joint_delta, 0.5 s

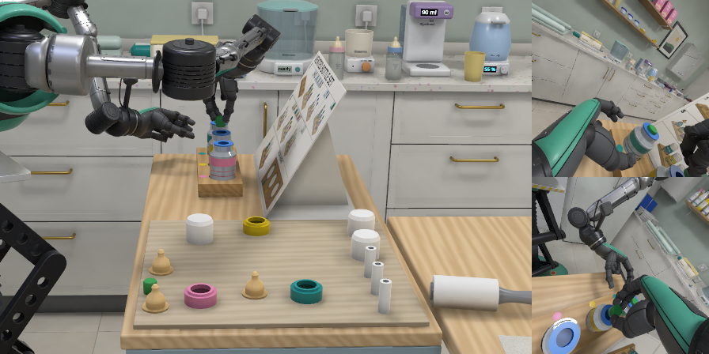R joints 90 40 -83 77 120 -77 -67, 519 -117 147, 1 0 -100, -18 98 0, 15, tips 15 32 124, 24 61 125, 6 61 125, -10 43 56, -22 42 51. L joints 109 4 -137 113 -155 92 38, 504 -5 89, 80 -48 -36, -51 -86 -1, 66, tips 15 -6 124, 24 -87 126, 6 -87 125, -10 -40 66, -22 -39 60. Torso joints 313. Base. Camera -542 -1703 642, 57 76 -32, 80 -59 2

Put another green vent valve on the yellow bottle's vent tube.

R488498502491502503489486t501510497i499493498m500496498r500499500l501500501 L500500500499500500500501t500500500i500500500m500500500r500500500l500500500 B500500500
